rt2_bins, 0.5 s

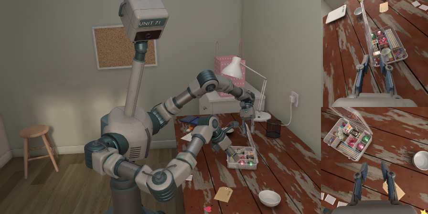R 555 141 119, 33 47 -82, 82 -57 1, 37. L 539 424 118, 29 -72 -64, -95 -11 -31, 28. Base. Camera 916 -907 731, -55 77 -32, 83 56 -7

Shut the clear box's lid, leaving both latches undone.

0 128 128 128 128 128 128 157 111 117 117 155 78 79 180 128 128 128
